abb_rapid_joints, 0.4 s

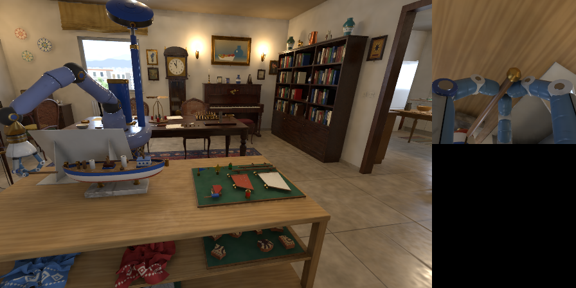R joints 13 50 -19 80 20 53 143, 559 -227 104, 0 3 -100, -100 1 0, 10, tips 0 -15 132, 10 7 131, -9 6 131. Torso joints 576. Base. Camera 1477 400 507, -93 19 -31, 20 98 2
MoveAbsJ [13.2,50.2,-19.0,80.5,20.3,53.5,142.5], vmax, fine, tool0;
g_MoveTo 9.7;
Set_thumb [0.0,-15.4,132.1];
Set_index [10.2,6.9,130.9];
Set_middle [-8.7,6.5,131.2];
Set_torso [575.9];
Set_base [0.0,0.0,0.0];

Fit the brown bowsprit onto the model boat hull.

MoveAbsJ [11.7,46.7,-19.8,80.1,19.3,57.7,143.4], vmax, fine, tool0;
g_MoveTo 0.0;
Set_thumb [0.0,-12.8,130.3];
Set_index [9.1,5.2,130.0];
Set_middle [-7.2,4.2,129.6];
